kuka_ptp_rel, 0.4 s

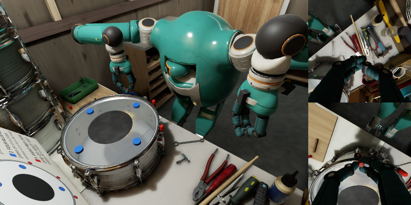R joints 100 69 -55 135 104 -96 -31, 346 -150 943, -2 2 -100, -52 85 2, 1, tips 0 -10 145, 12 11 147, -12 6 145. L joints 85 106 -36 123 -65 100 99, 370 349 1028, 1 1 -100, 61 80 1, 0, tips 0 -1 139, 12 7 141, -12 0 145. Torso joints 405. Base. Camera 718 385 1378, -55 -54 -64, -65 75 -7

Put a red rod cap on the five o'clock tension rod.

R: PTP_REL {A1 -3.05, A2 3.49, A3 1.34, A4 0.42, A5 1.44, A6 2.22, A7 -3.44}
R: GRIP(0.0)
L: PTP_REL {A1 -0.06, A2 0.06, A3 -0.04, A4 -0.05, A5 -0.01, A6 -0.07, A7 -0.13}
